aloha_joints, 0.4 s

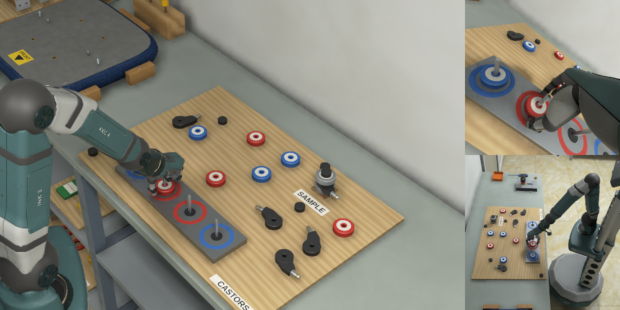R joints -38 6 139 -3 16, 386 281 44, -7 15 -99, 91 42 0, 35, tips 15 12 124, 16 79 125, 7 45 63. Torso joints 478. Base. Camera 174 -992 1264, 22 72 -66, 96 -29 0
[-0.656, 0.109, 2.418, -0.047, 0.277, 0.36, 0.015, 0.012, 0.124, 0.016, 0.079, 0.125, 0.007, 0.045, 0.063, 0.478, 0.000, 0.000, 0.000]

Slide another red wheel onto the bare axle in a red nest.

[-0.656, 0.081, 2.412, -0.013, 0.277, 0.41, 0.015, 0.009, 0.124, 0.015, 0.084, 0.125, 0.007, 0.044, 0.074, 0.478, 0.000, 0.000, -0.001]
